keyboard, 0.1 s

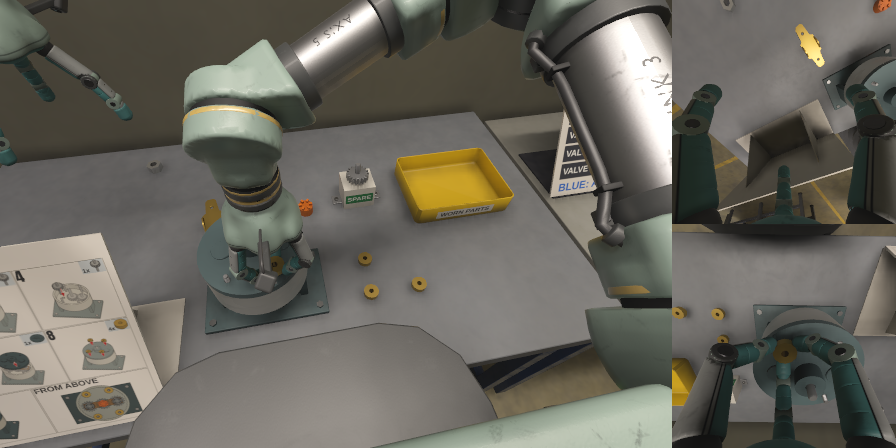R -86 406 242, 0 100 0, -95 0 32, 20, tips 0 -18 145, 17 10 146, -16 8 145. L -379 267 391, 0 100 0, 98 0 18, 142, tips 0 82 147, 71 -41 147, -71 -41 147. Camera 575, 0 79 61, 100 0 0

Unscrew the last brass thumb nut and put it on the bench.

R> x15
